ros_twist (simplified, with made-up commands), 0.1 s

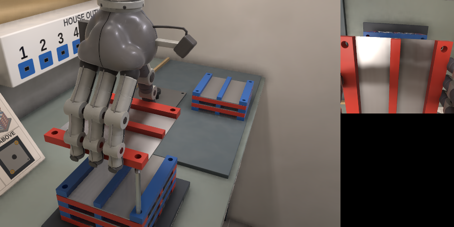R 548 240 207, 0 2 -100, -25 97 2, 152, tips 0 -96 174, 30 82 178, 0 82 178, -30 82 178. Base. Camera 270 530 462, 47 -72 -51, -82 -57 4

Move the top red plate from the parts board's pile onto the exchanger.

twist: {linear: {x: -0.004, y: -0.003, z: -0.028}, angular: {x: 0.00, y: 0.00, z: 0.00}}
gripper: {position: 0.141}
thumb: {thumb_x: 0.000, thumb_y: 0.000, thumb_z: 0.000}
index: {index_x: 0.000, index_y: 0.000, index_z: 0.000}
middle: {middle_x: 0.000, middle_y: 0.000, middle_z: 0.000}
ring: {ring_x: 0.000, ring_y: 0.000, ring_z: 0.000}
cmd_vel: {linear: {x: 0.000, y: 0.000}, angular: {z: 0.00}}
